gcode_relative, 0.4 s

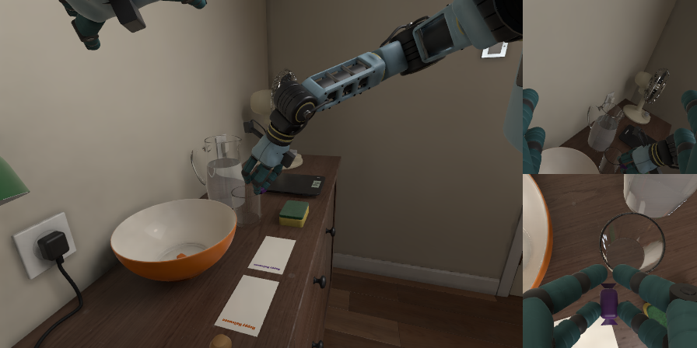R 482 -347 938, 47 -14 -87, -28 -96 1, 3, tips 19 -9 130, 19 10 129, -19 14 131, -19 -15 131. L 500 -55 1270, 49 -87 -7, -82 -48 31, 112, tips 19 66 131, 19 -66 131, -19 -66 131, -19 66 131. Camera 251 245 1193, 32 -88 -34, -94 -33 -4

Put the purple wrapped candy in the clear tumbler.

T1 G91 G1 X13.3 Y-12.9 Z4.1 A0.1 B0.4 C-0.5 S0.0
T1 M100 (thumb) 0.0 -2.2 0.9
T1 M100 (index) 0.0 1.9 1.0
T1 M100 (middle) 0.0 2.2 1.0
T1 M100 (ring) 0.0 -2.4 0.9
T2 G91 G1 X0.4 Y-0.2 Z-0.2
